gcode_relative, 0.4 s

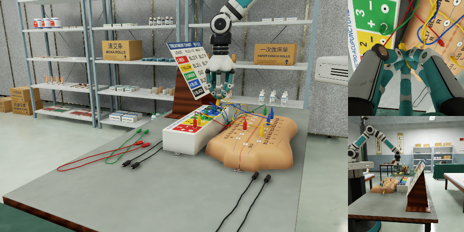R 357 458 183, -1 -1 -100, -100 -5 1, 3, tips 0 -13 145, 9 -4 146, 6 5 146, -5 6 146, -8 -3 146. Base. Camera -565 946 395, 91 -31 -27, -32 -95 -1

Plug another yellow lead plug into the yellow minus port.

G91 G1 X-8.3 Y26.4 Z-29.0 A0.2 B-0.3 C29.7 S0.0
M100 (thumb) 0.0 3.4 -1.8
M100 (index) -5.3 1.7 -3.1
M100 (middle) -2.9 -4.0 -3.4
M100 (ring) 2.7 -3.7 -3.4
M100 (little) 4.2 2.1 -3.3
